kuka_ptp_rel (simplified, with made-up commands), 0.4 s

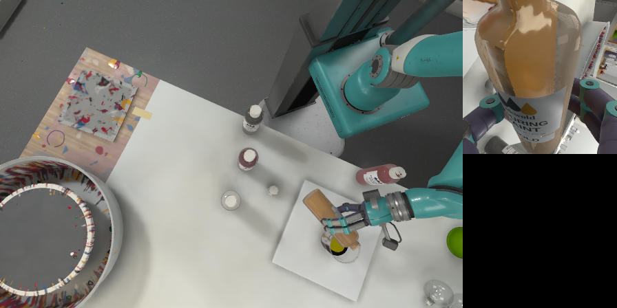R joints 22 16 117 123 -66 -52, 348 -315 1013, -7 -84 -54, 20 -54 82, 40, tips 0 -30 122, 10 23 123, -10 26 123. Torso joints 504. Camera 215 -517 1611, -15 7 -99, 35 94 1

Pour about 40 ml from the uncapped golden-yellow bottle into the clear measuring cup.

PTP_REL {A1 0.21, A2 -0.40, A3 0.45, A4 -0.28, A5 0.75, A6 0.23}
GRIP(25.0)
